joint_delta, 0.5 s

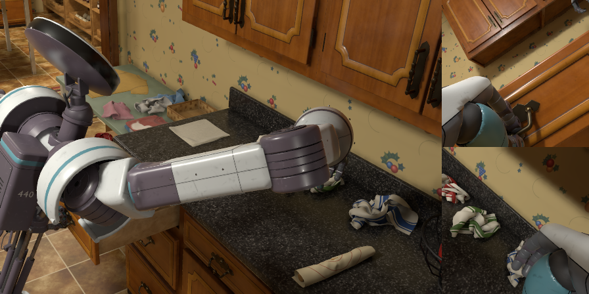R joints -21 128 38 104 92 -38 35, 772 -299 1137, 1 1 -100, 97 25 1, 59, tips 21 18 154, 30 98 154, 6 98 155. L joints 26 80 -108 117 -96 -100 142, 188 417 751, 76 -2 -65, -65 2 -76, 0, tips 22 -52 152, 30 -65 154, 6 -65 152. Torso joints 477. Base. Camera -345 -1147 1957, 56 68 -47, 79 -60 6

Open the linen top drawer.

R500500500500500500500501t500500500i500499500m501500500 L498504498504496496498500t500501500i500499500m500499500 B500500500
